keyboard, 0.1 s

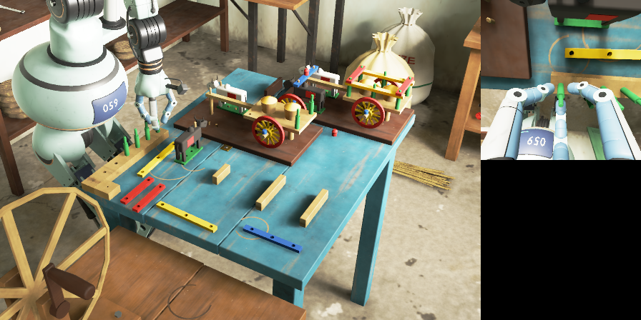R -227 796 1292, 0 100 -1, -83 0 -55, 25, tips 0 -20 146, 18 10 146, -18 10 146. Base. Camera 849, 0 58 81, 100 1 0

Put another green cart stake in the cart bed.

> x8
